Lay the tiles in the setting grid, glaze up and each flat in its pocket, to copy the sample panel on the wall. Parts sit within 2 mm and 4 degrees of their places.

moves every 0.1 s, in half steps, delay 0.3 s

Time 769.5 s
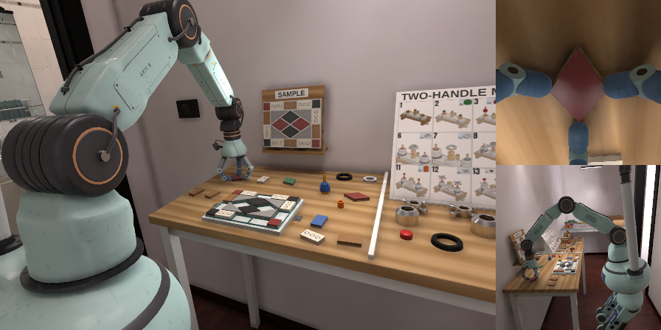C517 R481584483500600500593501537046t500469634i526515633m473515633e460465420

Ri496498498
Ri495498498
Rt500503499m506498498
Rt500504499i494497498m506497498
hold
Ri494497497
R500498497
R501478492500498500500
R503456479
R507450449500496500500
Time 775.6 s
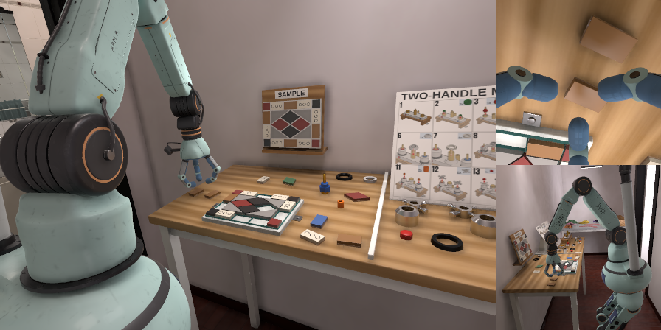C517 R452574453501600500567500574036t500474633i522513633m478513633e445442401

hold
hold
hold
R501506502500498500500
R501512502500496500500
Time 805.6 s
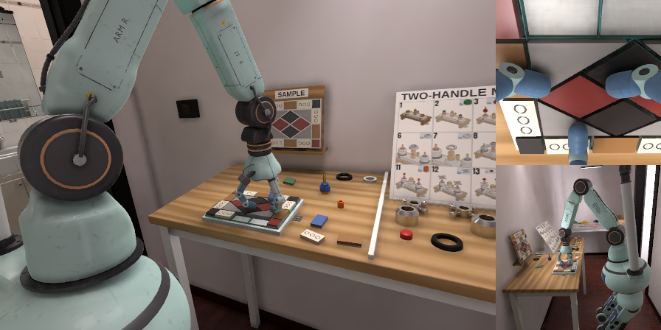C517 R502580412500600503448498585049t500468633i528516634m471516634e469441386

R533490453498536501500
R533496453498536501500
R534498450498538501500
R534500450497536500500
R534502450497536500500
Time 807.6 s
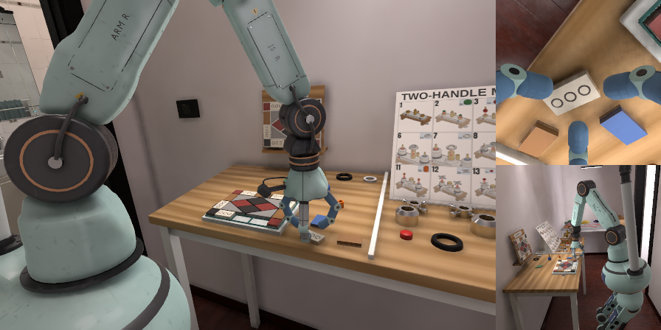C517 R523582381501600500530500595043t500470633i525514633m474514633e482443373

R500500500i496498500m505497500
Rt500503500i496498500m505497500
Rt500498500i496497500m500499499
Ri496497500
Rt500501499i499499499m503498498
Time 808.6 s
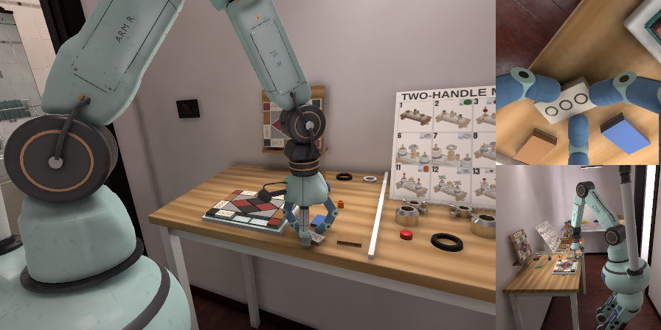C517 R523584381501600500530500595027t500476633i516509632m482511633e484444374

R487460509500490500500
R464452523500484503500
R442456537500480503500
R426472545500476500500
R421490549500476500500t500505497i497498498m506494496
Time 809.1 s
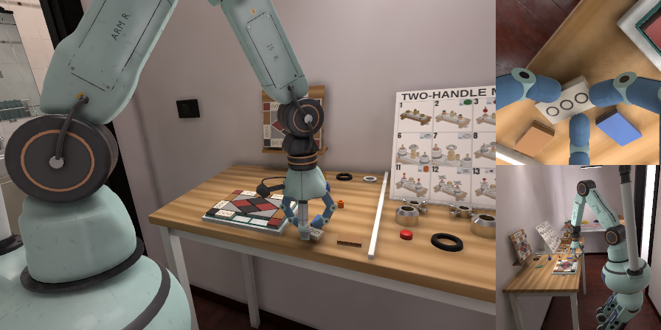C517 R522579382501600500527500596026t500476633i516509632m482512633e480441373

R423502548501478502500t500506497i496498498
R430508544500480503500m507493496
R445514534500484503500
R466518522501490502500m507493495
R485514510501494502500t500505497i497499498m506493495
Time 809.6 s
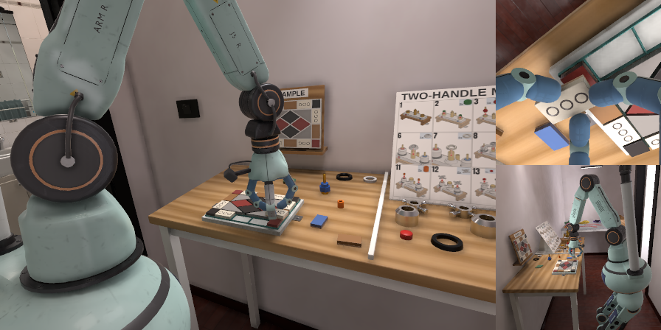C517 R503573393501600500506500600026t500476633i516509632m482512633e466435375

Ri498499499m505494496
R500500500
hold
hold
R498504501503502500500
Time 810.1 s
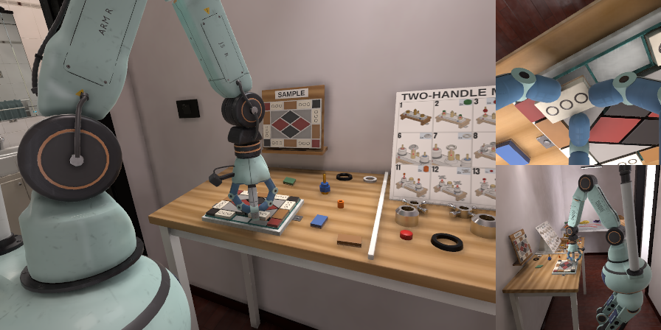C517 R495577399500600499497501600026t500476633i515509632m482511633e464436379

R498508501
R498508501
R498506501
R500508500
R500510500
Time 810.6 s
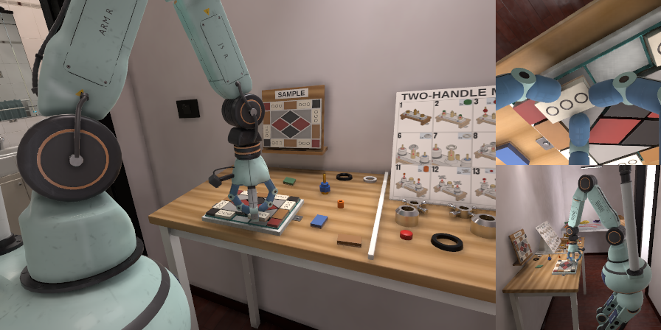C517 R495577399500600501498499600026t500476633i515509632m482511633e465436379

R500506500i499500500m505493496
hold
hold
Rt500502499m502497498
Rt500501500i500499500m501500500
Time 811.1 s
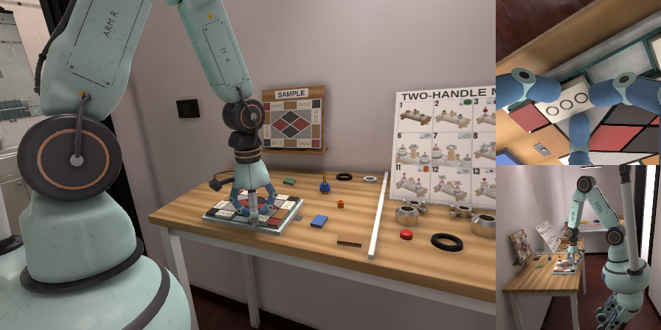C517 R495580399499600501498499600026t500476633i516509632m482511633e466437381

Rt500498500i502501500m498501500
Rt500495500i504502500m496502500
Rt500494500i508505500m493504500
Rt500497499m495502499
hold
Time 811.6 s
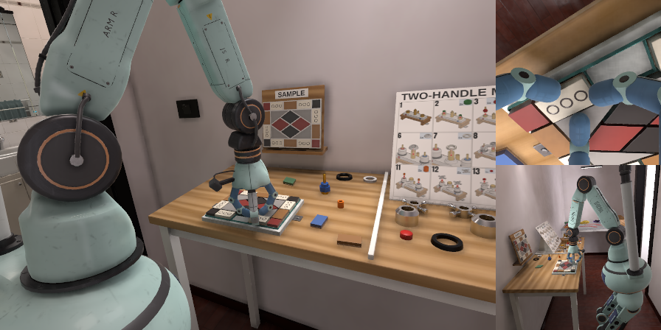C517 R494579399499600501498499600028t500475633i516509632m482512633e466437381

Rt500501500
Rt500501500i501501501
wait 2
R513480491t500496500i504502500m496502500
R533464483
R559466468499498498500
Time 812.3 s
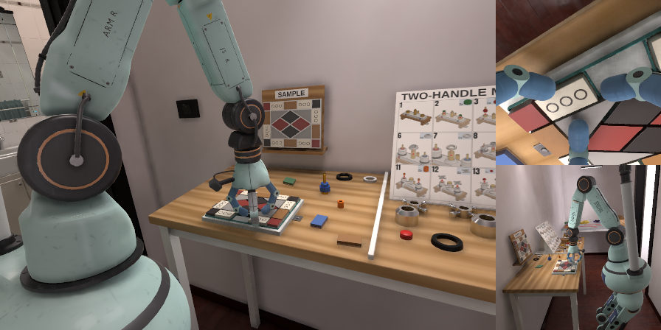C517 R494579399499600501498499600040t500472633i524514633m476514632e466437381

R580480455499496498500
R592490450499496498500
R595498448497496500500
R595500448497494500500
R593502449499494498500
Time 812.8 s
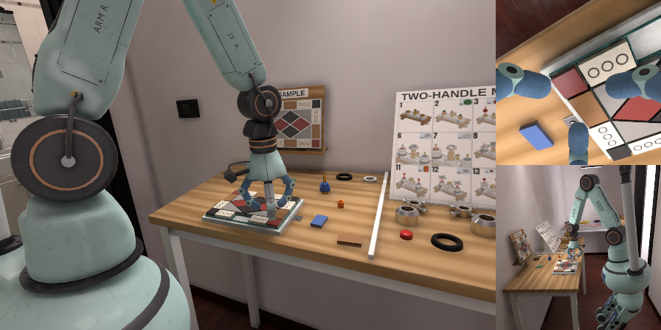C517 R506573393500600501497499600048t500468633i528516633m472516633e467435375

R592510450
R581518454499496498500
R556528467
R533534483
R515524493
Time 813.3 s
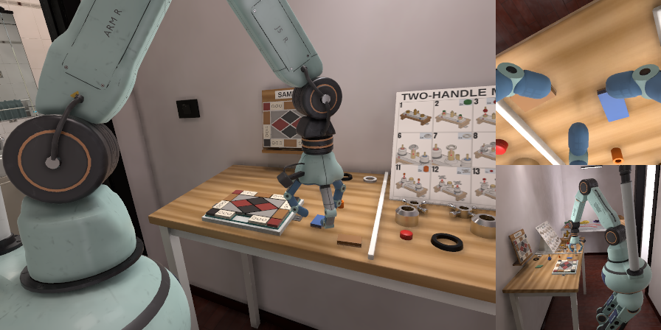C517 R532573379499600500492500600048t500468633i528516633m472516633e481441370

hold
hold
R498500501
R498502501499498498500t500505500i496498500m505497500
R500512503499496498500
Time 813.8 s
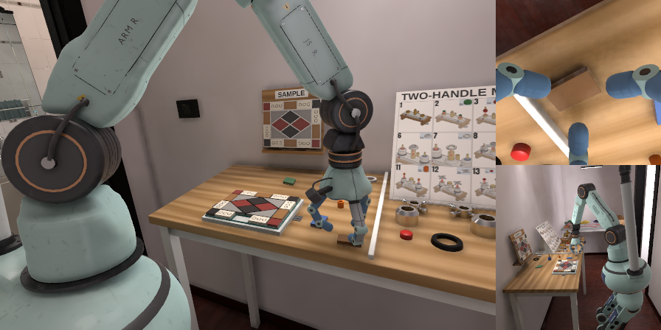C517 R541579374500600500491500600048t500468633i528516633m472516633e490447369

R503522503500496500500i496497500
R501522502t500506500i496497500m504497500
R500516500t500506500i496497500m504498500
R500508500i495498500m504498500
Rt500503500i495498500m504498500
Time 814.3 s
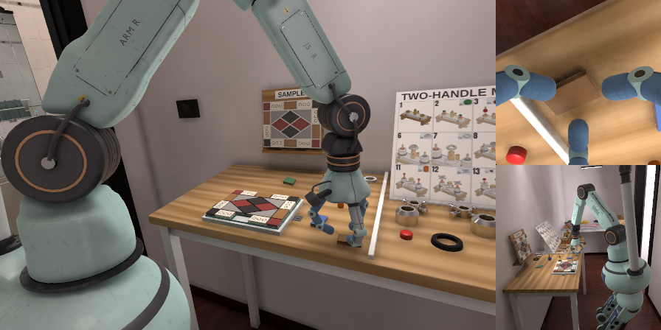C517 R541582374500600499489501599039t500472633i524514633m476514633e491448369

Rt500498500i495498500m500499500
Ri496497500
Rt500500499i499499499m501499499
Rt500503499i497498498m505498498
Rt500506497i495497496m508496496
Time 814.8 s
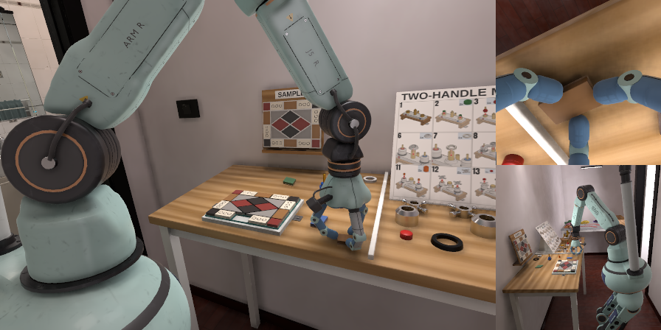C517 R541584374500600500489500599029t500477633i518511633m480512633e492449370

hold
hold
R491476505i496498498m506494496
R478452511t500504498i497499499m505494497
R451448526500502500500i498499499m504495497
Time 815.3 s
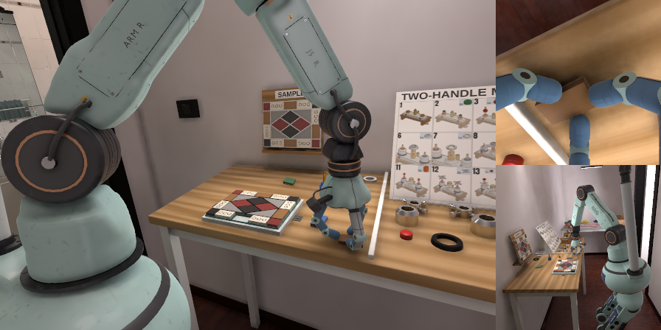C517 R541584374500600500489500599026t500477632i515509631m481512633e492449370

R426458540500504500500
R410476549500504500500m504494497
R404492551501504502500i498499499
R404500551501504502500t500505497i497498498m505493496
R401500554501504502500m506493496
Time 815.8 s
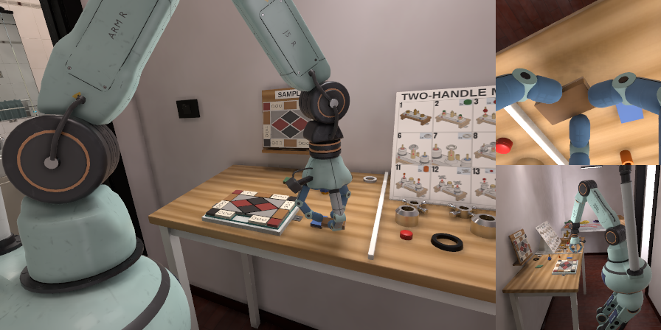C517 R531574380501600499490501599026t500477633i515509631m481512633e481441371

R402500552501504502500
R401500554501504502500t500506497
R404504554501504502500
R411510547500504503500
R432518537501504504500
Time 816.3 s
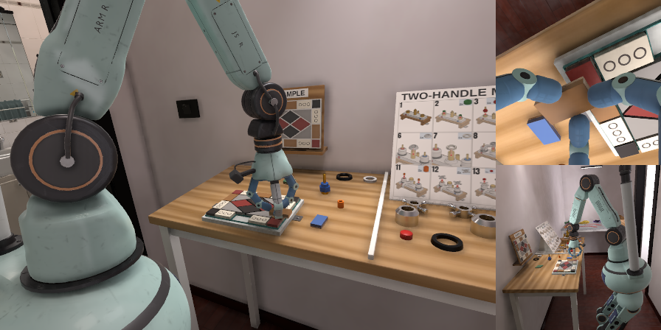C517 R504573393501600500494501600026t500477633i515508631m481512633e466435375

R457522524
R479516513
hold
Ri498499499m505492495
hold
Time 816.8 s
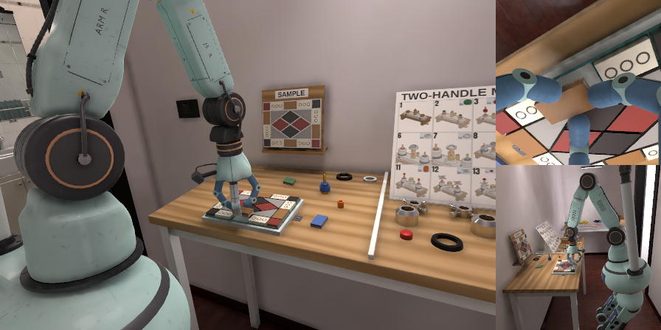C517 R484577404500600499497501600026t500477633i515508631m481512633e459434381

R500500500
R500502500
R501504502
R501506502502498499500
R501506502
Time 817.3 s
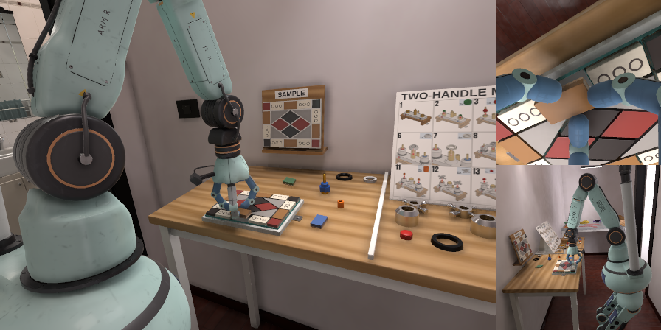C517 R483577405500600500497500600026t500477633i515508631m481512633e459435381

R500510500500500500500
R502512499i499500500
hold
hold
hold
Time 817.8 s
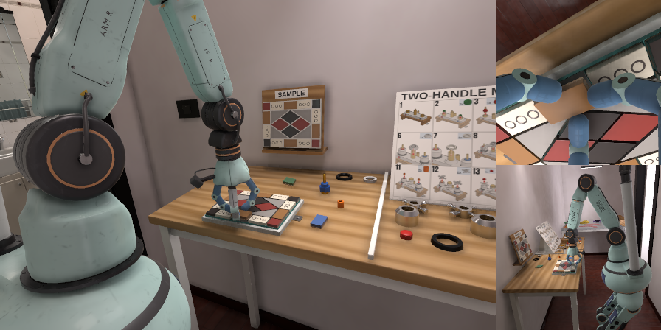C517 R483579405500600500496500600026t500477633i515508631m481511633e460436383

Rt500503498m503496498
Rt500501500i500499500m501500500
Rt500498500i502501500m498501500
Rt500495500i504502500m496502500
Rt500494500i508505501m495503500
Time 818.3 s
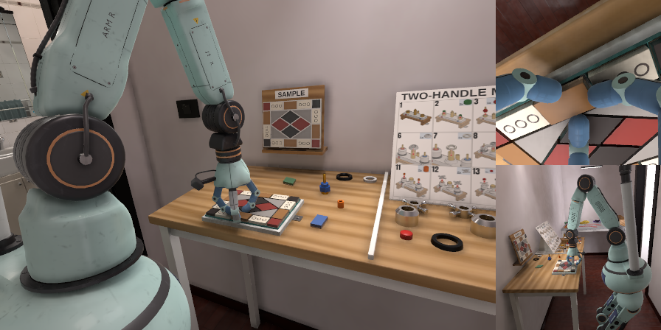C517 R484580405500600500497500600026t500477633i514509631m481512633e461436383

Rt500497500m497501500
hold
Rt500501500
Ri501501500
hold
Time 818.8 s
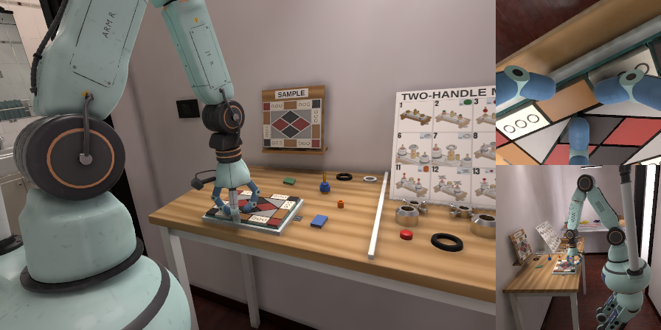C517 R484580405500600500497500600037t500471633i521512632m477514633e461436383

Ri501500500
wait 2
R498474501t500494503i510506508m490506508
R498442501t500486511i516510513m484510512
R500416500t500474513i522513512m478513512
R500400500m484509506
R500392500
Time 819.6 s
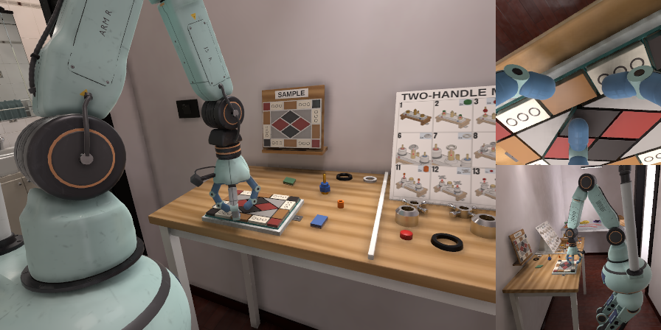C517 R483576405500600500497500600048t500469635i528516637m472516638e459435382

R503392495
R516406473
R531422447
R545454424i501500500
R555480411
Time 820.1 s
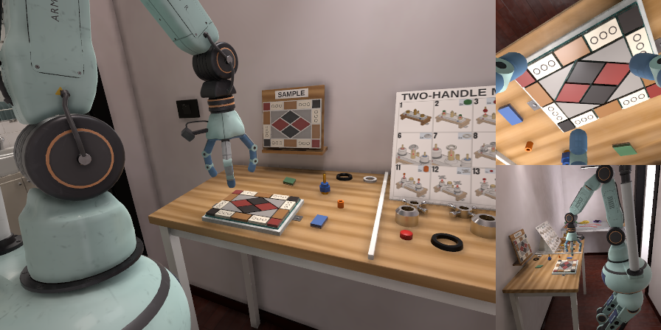C517 R484548404501600501497499600093t500445647i547527646m453527646e441426362

R556496402497500500500
R551500400
R539502398
R527504400
R516514423496500498500
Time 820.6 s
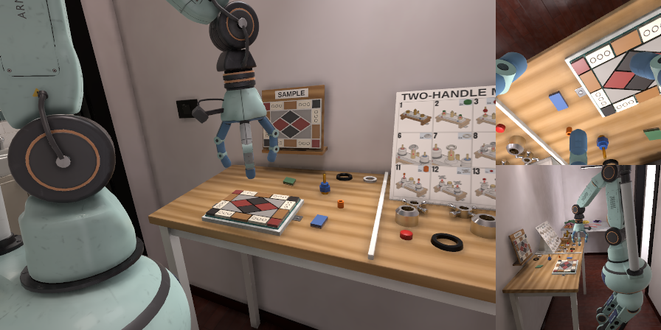C517 R497540382500600501497499600093t500445647i547527646m453527646e433424356

R509522450
R505516475
hold
hold
hold
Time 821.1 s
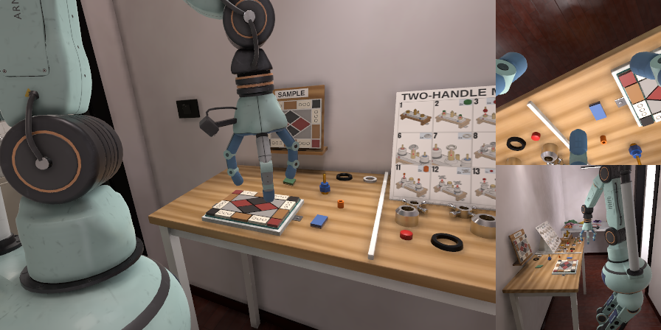C517 R502542362500600501497499600093t500445647i547527646m453527646e435425358

hold
hold
hold
hold
hold
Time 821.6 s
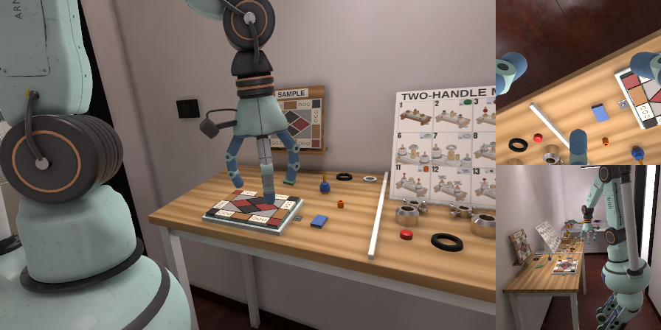C517 R502543362500600500497500600093t500445647i547527646m453527646e435425358

hold
hold
hold
hold
hold
